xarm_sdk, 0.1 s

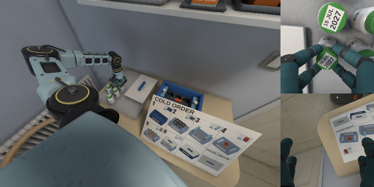R 353 -258 388, 0 0 -100, 0 100 0, 112, tips 19 -66 131, 19 66 131, -19 66 131, -19 -66 131. L 343 524 84, 0 0 -100, -34 94 0, 15, tips 19 15 131, 19 -16 131, -19 -17 131, -19 16 131. Base. Head 46 53. Camera 104 54 625, 42 43 -80, 72 -70 0
right.set_servo_cartesian([352.8, -258.3, 388.3, -179.9, -0.1, 180.0])
right.set_gripper_position(850)
right.move_thumb(18.6, -65.9, 131.2)
right.move_index(18.6, 65.7, 131.2)
right.move_middle(-18.6, 65.7, 131.2)
right.move_ring(-18.6, -65.7, 131.2)
left.set_servo_cartesian([342.6, 523.6, 84.2, -179.9, 0.2, -160.2])
left.set_gripper_position(111)
left.move_thumb(18.7, 15.1, 130.7)
left.move_index(18.6, -15.7, 130.9)
left.move_middle(-18.6, -16.7, 131.0)
left.move_ring(-18.6, 16.2, 130.6)
base.move(0.0, 0.0, 0.0)
head.move(45.9, 52.9)

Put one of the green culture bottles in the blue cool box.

right.set_servo_cartesian([352.7, -258.5, 388.4, -180.0, 0.0, 180.0])
left.set_servo_cartesian([342.9, 523.6, 86.3, -179.9, 0.2, -160.2])
left.set_gripper_position(0)
left.move_thumb(18.7, 7.8, 127.4)
left.move_index(18.6, -3.7, 125.4)
left.move_middle(-18.6, -4.5, 125.5)
left.move_ring(-18.6, 5.0, 126.2)
base.move(-0.2, 0.0, 0.0)
head.move(45.8, 52.9)
